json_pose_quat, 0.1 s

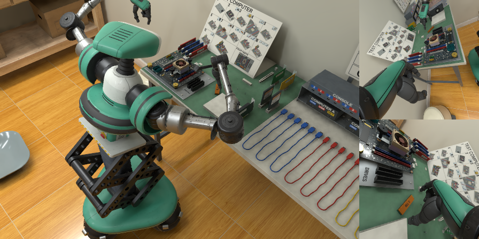R 513 -150 917, 18 -13 -98, 57 82 -1, 57, tips 15 -2 125, 15 96 126, 7 44 74, -10 40 66, -21 39 60. L 457 366 1024, 0 0 -100, -49 87 0, 28, tips 15 -17 124, 15 -77 126, 7 -43 74, -10 -40 66, -21 -39 59. Base. Camera -412 -952 1964, 43 51 -74, 76 -65 -1
{"right": {"position": [0.513, -0.150, 0.917], "rotation": [0.104, 0.295, 0.949, -0.037], "gripper": 0.057, "thumb": [0.015, -0.002, 0.125], "index": [0.015, 0.096, 0.126], "middle": [0.007, 0.044, 0.074], "ring": [-0.010, 0.040, 0.066], "little": [-0.021, 0.039, 0.060]}, "left": {"position": [0.457, 0.366, 1.024], "rotation": [0.003, 0.254, -0.967, 0.001], "gripper": 0.028, "thumb": [0.015, -0.017, 0.124], "index": [0.015, -0.077, 0.126], "middle": [0.007, -0.043, 0.074], "ring": [-0.010, -0.040, 0.066], "little": [-0.021, -0.039, 0.059]}, "base": [0.000, 0.000, 0.000]}

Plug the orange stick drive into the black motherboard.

{"right": {"position": [0.513, -0.149, 0.914], "rotation": [0.118, 0.398, 0.909, -0.049]}, "left": {"thumb": [0.015, -0.016, 0.124], "little": [-0.022, -0.039, 0.059]}}
